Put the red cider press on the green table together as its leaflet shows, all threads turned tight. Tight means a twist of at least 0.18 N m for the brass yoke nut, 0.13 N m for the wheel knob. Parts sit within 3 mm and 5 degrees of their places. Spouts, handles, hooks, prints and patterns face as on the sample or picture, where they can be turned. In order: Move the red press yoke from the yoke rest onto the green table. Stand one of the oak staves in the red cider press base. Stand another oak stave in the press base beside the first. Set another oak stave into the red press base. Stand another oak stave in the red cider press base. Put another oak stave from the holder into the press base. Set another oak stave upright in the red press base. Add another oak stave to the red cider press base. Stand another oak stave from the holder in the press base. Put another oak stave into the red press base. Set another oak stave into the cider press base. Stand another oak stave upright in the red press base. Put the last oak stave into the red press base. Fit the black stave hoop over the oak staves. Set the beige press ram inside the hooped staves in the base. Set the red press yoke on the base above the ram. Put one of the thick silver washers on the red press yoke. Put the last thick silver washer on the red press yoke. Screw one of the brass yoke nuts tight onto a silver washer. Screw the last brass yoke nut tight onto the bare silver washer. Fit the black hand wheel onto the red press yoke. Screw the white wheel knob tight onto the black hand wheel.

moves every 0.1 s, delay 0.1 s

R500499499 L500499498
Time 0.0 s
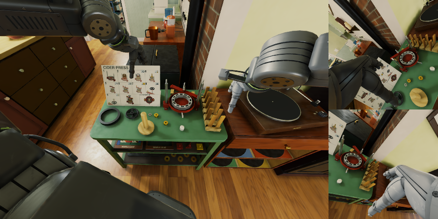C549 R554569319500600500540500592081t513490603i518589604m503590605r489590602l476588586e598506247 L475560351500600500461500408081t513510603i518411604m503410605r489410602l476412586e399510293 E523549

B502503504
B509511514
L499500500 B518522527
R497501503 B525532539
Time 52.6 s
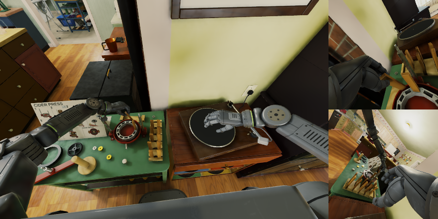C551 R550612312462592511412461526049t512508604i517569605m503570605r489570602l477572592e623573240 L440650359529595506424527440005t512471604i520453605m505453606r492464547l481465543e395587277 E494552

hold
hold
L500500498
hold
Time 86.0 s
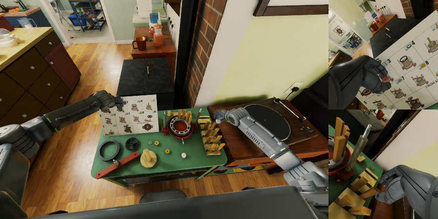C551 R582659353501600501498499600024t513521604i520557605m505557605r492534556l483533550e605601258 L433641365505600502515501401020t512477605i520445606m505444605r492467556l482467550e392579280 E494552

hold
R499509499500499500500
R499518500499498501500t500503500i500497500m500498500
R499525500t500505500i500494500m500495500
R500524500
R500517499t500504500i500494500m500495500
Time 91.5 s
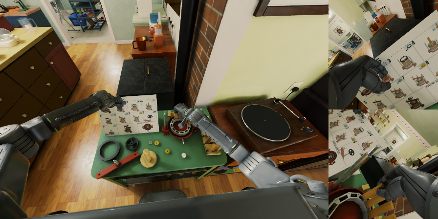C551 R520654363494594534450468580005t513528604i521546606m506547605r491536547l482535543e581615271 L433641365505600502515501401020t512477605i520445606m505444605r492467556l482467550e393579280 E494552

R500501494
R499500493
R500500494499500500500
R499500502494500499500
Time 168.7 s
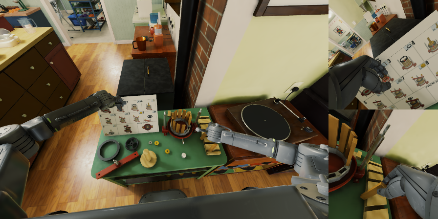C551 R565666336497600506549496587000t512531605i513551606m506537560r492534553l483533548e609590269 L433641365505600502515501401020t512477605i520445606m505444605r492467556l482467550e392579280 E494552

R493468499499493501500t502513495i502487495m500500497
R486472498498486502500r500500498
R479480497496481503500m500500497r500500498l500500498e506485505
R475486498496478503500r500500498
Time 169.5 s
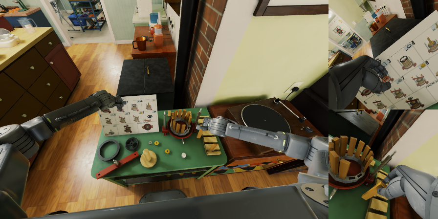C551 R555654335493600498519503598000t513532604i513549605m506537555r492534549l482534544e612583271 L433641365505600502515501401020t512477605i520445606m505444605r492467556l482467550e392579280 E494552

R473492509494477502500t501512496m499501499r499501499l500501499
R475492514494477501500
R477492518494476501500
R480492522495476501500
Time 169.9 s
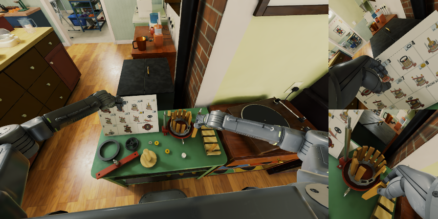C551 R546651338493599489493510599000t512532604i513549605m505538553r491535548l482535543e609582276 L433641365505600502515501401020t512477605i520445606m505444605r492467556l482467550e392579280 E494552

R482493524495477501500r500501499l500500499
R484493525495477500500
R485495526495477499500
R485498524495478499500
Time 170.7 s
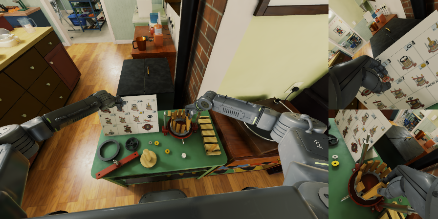C551 R536650352501597476449521584000t512532604i513549605m505538553r491536547l482535542e598582291 L433641365505600502515501401020t512477605i520445606m505444605r492467556l482467550e393579279 E494552

R500502499
hold
hold
hold
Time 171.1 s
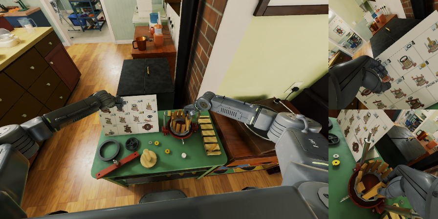C551 R535652352501597476448521583000t512532604i513549605m505538553r491536547l482535542e596583291 L433641365505600502515501401020t512477605i520445606m505444605r492467556l482467550e392579280 E494552

R500500499498501501500
R500501499496502502500e496499504
R500503499496501503500
R500505499
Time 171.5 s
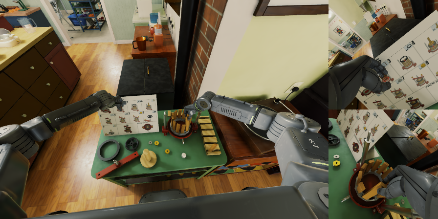C551 R535652352500596474449523583000t512532604i513549605m505538553r491536547l482535542e596583292 L433641365505600502515501401020t512477605i520445606m505444605r492467556l482467550e392579280 E494552

R500506499499500501500
R500505500
R500503501
R500501503
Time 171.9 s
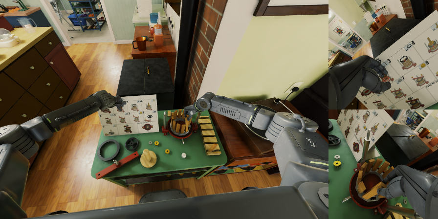C551 R535654352499596472448523582000t512532604i513549605m505538553r491536547l482535542e595583292 L433641365505600502515501401020t512477605i520445606m505444605r492467556l482467550e392579280 E494552

R501500504
R501500504501500500500
R502500497506500501500
R503498488512500501500
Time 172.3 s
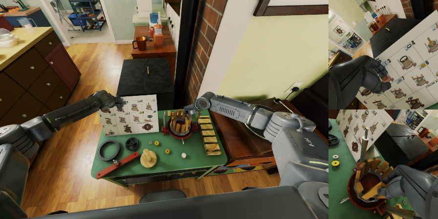C551 R536655354498596473448523583000t512532604i513549605m505538553r491536547l482535542e595584293 L433641365505600502515501401020t512477605i520445606m505444605r492467556l482467550e392579280 E494552

R504498481517500502500
R503497478519500503500
R502499478518500504500
R502500480516500503500
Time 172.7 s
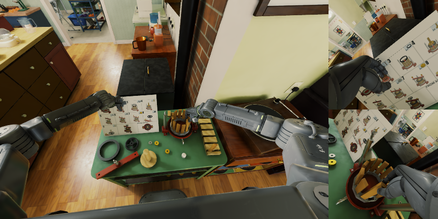C551 R537655350497599488448509585000t512532604i513549605m505538553r491536547l482535542e601584286 L433641365505600502515501401020t512477605i520445606m505444605r492467556l482467550e392579280 E494552

R501500486511500502500
R500502491
R499509495
R499517496
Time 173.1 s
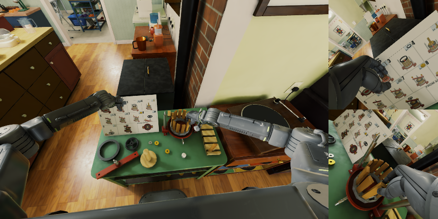C551 R537655346495600503448495585000t512532604i513549605m505538553r491536547l482535542e605586280 L433641365505600502515501401020t512477605i520445606m505444605r492467556l482467550e392579280 E494552

R500516497
hold
hold
hold
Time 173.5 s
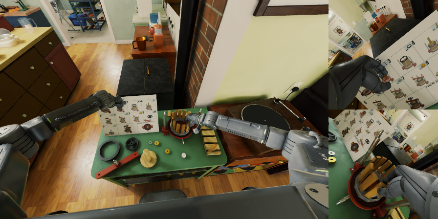C551 R537660345495600503448495585000t512532604i513549605m505538553r491536547l482535542e604588279 L433641365505600502515501401020t512477605i520445606m505444605r492467556l482467550e392579280 E494552

hold
R500500499t501510497i501491497
R499501499t500503499i500497499
Rt500499500i500501500
Rt500499500i500501500
Rt500498500i500502500
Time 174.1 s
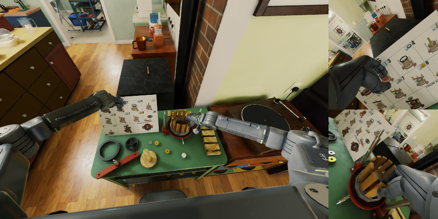C551 R537660345495600503448495585001t512531605i513551605m505538553r491536547l482535542e604588279 L433641365505600502515501401020t512477605i520445606m505444605r492467556l482467550e392579280 E494552

Rt500498500i500502500
Rt500493500i499506500m500500501r500499501l500500501
Ri499505500m500501503r500500503
Ri500502500m500500504r500499503l500499503
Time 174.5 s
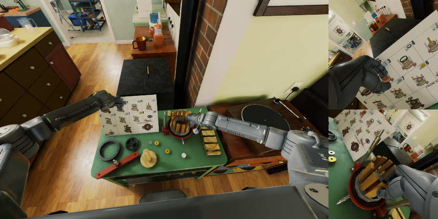C551 R537660345495600503448495585007t512526605i513555605m505538553r491535548l481535543e604588279 L433641365505600502515501401020t512477605i520445606m505444605r492467556l482467550e392579280 E494552

Rm500499507r500499506l501498505
Ri500499500
Rm500500503r500499504l500500502
Rm500500502r500500502l500500501
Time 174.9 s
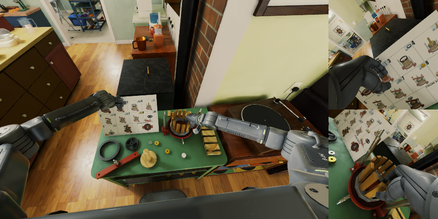C551 R537660345495600503448495585011t512523605i513556605m505537560r491534554l482533548e604588279 L433641365505600502515501401020t512477605i520445606m505444605r492467556l482467550e392579280 E494552

Rl500500501
Rr500500501
Rm500500501l500500501
hold
R500498499l501500501
R500493499
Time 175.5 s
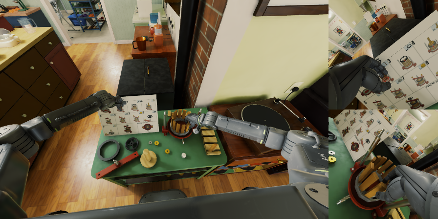C551 R537660345495600503448495585011t512523605i513556605m505537562r492534555l482533549e604588279 L433641365505600502515501401020t512477605i520445606m505444605r492467556l482467550e392579280 E494552

R500486499
R501483499
R501482499
R500487499
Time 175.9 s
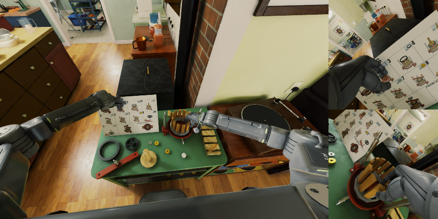C551 R537657345495600503448495585011t512523605i513556605m505537562r492534555l482533550e605587279 L433641365505600502515501401020t512477605i520445606m505444605r492467556l482467550e392579280 E494552

hold
hold
hold
hold
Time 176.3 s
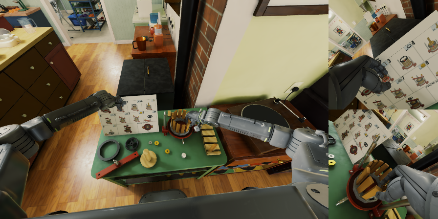C551 R537654345495600503448495585011t512523605i513556605m505537562r492534555l482533550e606586279 L433641365505600502515501401020t512477605i520445606m505444605r492467556l482467550e392579280 E494552

Rt501499500i500501500m500500501
Rt500493501i500509502m500500509
Rt500481502i501520502m499507525
Rt500472500i503527500m498529539
Rt501474497i506522497m499545533
Ri506514497m501544518
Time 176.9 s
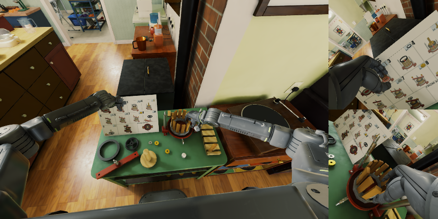C551 R537654345495600503448495585040t512506607i514575607m504543588r492534555l482533550e606586279 L433641365505600502515501401020t512477605i520445606m505444605r492467556l482467550e392579280 E494552

Rm502528503
Ri502503499m501513499
hold
hold
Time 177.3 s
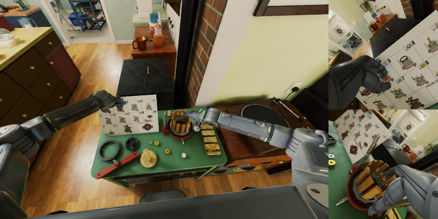C551 R537654345495600503448495585081t513490603i520589604m505587605r492534555l482533550e606586279 L433641365505600502515501401020t512477605i520445606m505444605r492467556l482467550e392579280 E494552

hold
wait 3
R504494496500502500500t500509501i500492501m500495500
R508489493500505500500t500514501i500487501m500489500e507492496
R512488489499507500500t499515501i500485501m500487501
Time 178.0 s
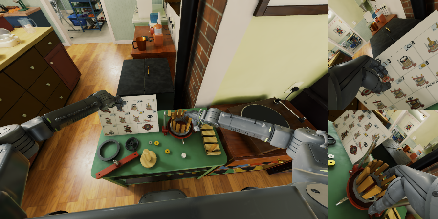C551 R537653345495600503449495586078t513494604i520584605m505587605r492534556l482533550e606585279 L433641365505600502515501401020t512477605i520445606m505444605r492467556l482467550e392579280 E494552

R515491486499508499500t499513500i500487500m500487500
R517495484499508499500t500514500i500488500m500488500
R517497484500508499500t500514500i500488500m500488500
R518499484500508499500t500511500i500489500m500488500
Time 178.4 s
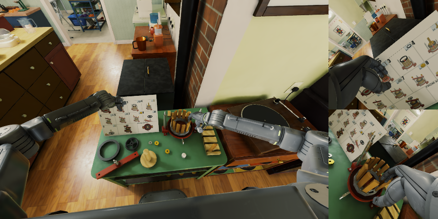C551 R542651340496600502457496590044t513512604i520567605m505570605r492534556l482533550e610583275 L433641365505600502515501401020t512477605i520445606m505444605r492467556l482467550e392579280 E494552

R518500484499508499500t500503500i500495500m500489500
R518501484499508499500t500503500i500496500m500495500
R518501484499508499500t500500499i500499500m501500500
R518502484500508499500t500506499i500496499m500499499r500500499
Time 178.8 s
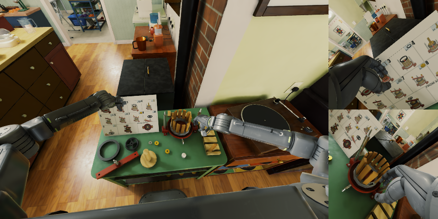C551 R547651336497600502464497593028t513519605i520560605m505559605r492534556l482533550e613581270 L433641365505600502515501401020t512477605i520445606m505444605r492467556l482467550e392579280 E494552

R518502484500508499500t500499500i500499500m500499500r500499500
R518502484499508499500t500503500i500498500m500497500r500500499
R517502484499508499500t500499501i500501501m500499501r500500501
R517502484499509499500t500502500i500499500m500499500r500501500
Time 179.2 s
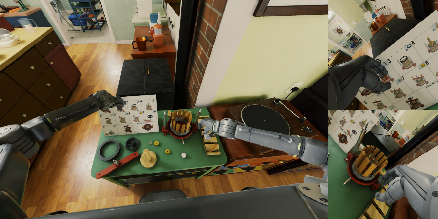C551 R554652330498600502474498597024t513521604i520557605m505558605r492534555l482533550e616579266 L433641365505600502515501401020t512477605i520445606m505444605r492467556l482467550e392579280 E494552

R517502484499509500500t500499500i500501500r500500501
R518502484499508500500
R518502485500508499500
R518503484499508499500
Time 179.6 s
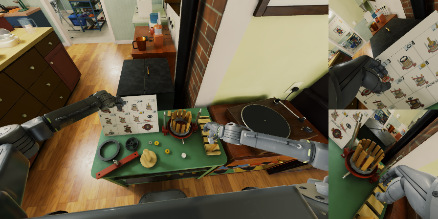C551 R560652325498600501484499599024t512521604i520558605m505557605r492534556l482533550e619576262 L433641365505600502515501401020t512477605i520445606m505444605r492467556l482467550e392579280 E494552

R517504484499508499500
R518505484499508499500
R517505484499508499500
R517507485499508499500
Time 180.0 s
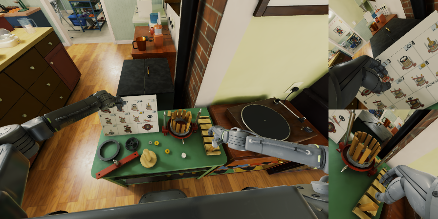C551 R566654320499600500493500600024t512521604i520558605m505557605r492534556l482533550e621573258 L433641365505600502515501401020t512477605i520445606m505444605r492467556l482467550e392579280 E494552

R515509486499508499500
R513511488500508500500
R510513490500507500500
R506510494
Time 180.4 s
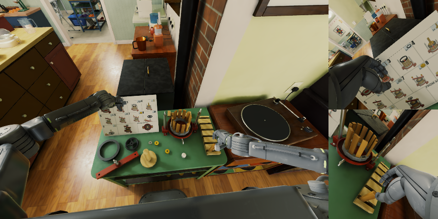C551 R571657316500600500502500600024t512521604i520558605m505557605r492534556l482533550e622571256 L433641365505600502515501401020t512477605i520445606m505444605r492467556l482467550e392579280 E494552

hold
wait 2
R500499499
hold
R500504499
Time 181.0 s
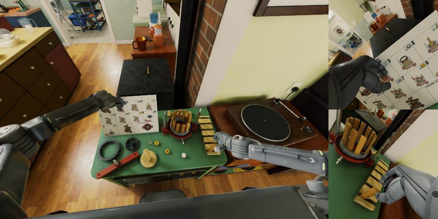C551 R572659315500600499505501600024t512521604i520558605m505557605r492534556l482533550e622572256 L433641365505600502515501401020t512477605i520445606m505444605r492467556l482467550e392579280 E494552

R501514499
R501523499t500504500i500495500m500495500
R500526499
R500522499t500504500i500495500
